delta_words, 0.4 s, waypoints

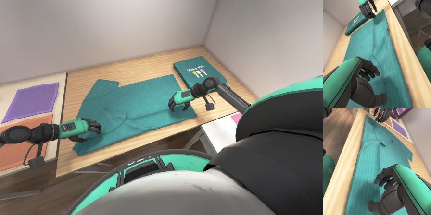R 100 510 301, -2 100 0, -100 -2 2, 43, tips 15 18 124, 21 76 125, 4 77 125, -13 75 121, -27 77 109. L -322 507 149, 1 100 2, -80 3 -60, 46, tips 15 -17 124, 21 -77 125, 4 -79 125, -12 -78 122, -27 -80 109. Base. Head -20 56. Camera 573, 1 85 52, 100 -2 0

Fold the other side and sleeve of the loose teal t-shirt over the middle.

R left 2 up 20 away 36 cw 10 close 5t500501500i500499500m500498500r500500500l500500500 L left 8 up 26 away 33 tipaway 1 ccw 11 tipright 1 open 1t500501500i500499500m500502501r500500500l500501500 B500500500
